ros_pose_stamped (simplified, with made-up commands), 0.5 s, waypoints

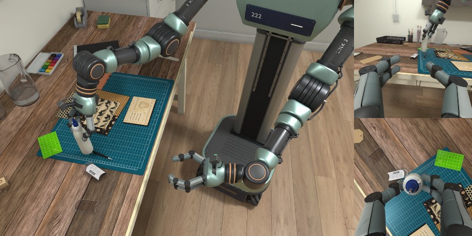R 711 -421 136, 40 -9 -91, -26 -97 -2, 32, tips 0 -25 145, 12 24 147, -12 25 146. L 668 -92 117, 37 -93 -7, -93 -37 0, 53, tips 0 36 145, 12 -34 146, -12 -35 146. Camera 1040 124 833, -58 -33 -75, -49 87 0
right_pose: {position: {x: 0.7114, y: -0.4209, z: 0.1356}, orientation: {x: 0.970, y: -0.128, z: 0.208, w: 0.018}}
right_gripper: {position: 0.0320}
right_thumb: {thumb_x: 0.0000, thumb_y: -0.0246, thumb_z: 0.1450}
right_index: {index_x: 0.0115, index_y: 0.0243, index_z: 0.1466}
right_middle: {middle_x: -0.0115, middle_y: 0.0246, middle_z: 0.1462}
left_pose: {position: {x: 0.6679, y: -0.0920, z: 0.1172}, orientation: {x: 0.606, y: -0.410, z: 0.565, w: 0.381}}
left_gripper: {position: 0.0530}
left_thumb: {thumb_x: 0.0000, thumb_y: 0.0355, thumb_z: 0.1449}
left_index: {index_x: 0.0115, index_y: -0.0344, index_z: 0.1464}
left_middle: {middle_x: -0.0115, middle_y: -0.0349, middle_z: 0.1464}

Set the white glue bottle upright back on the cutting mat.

right_pose: {position: {x: 0.7195, y: -0.4919, z: 0.1127}, orientation: {x: 0.956, y: -0.198, z: 0.215, w: 0.039}}
right_gripper: {position: 0.0172}
right_thumb: {thumb_x: 0.0000, thumb_y: -0.0079, thumb_z: 0.1390}
right_index: {index_x: 0.0115, index_y: 0.0104, index_z: 0.1427}
right_middle: {middle_x: -0.0115, middle_y: 0.0117, middle_z: 0.1422}
left_pose: {position: {x: 0.6678, y: -0.0918, z: 0.1173}, orientation: {x: 0.605, y: -0.410, z: 0.566, w: 0.382}}
left_gripper: {position: 0.0536}
left_thumb: {thumb_x: 0.0000, thumb_y: 0.0362, thumb_z: 0.1449}
left_index: {index_x: 0.0115, index_y: -0.0347, index_z: 0.1464}
left_middle: {middle_x: -0.0115, middle_y: -0.0352, middle_z: 0.1464}
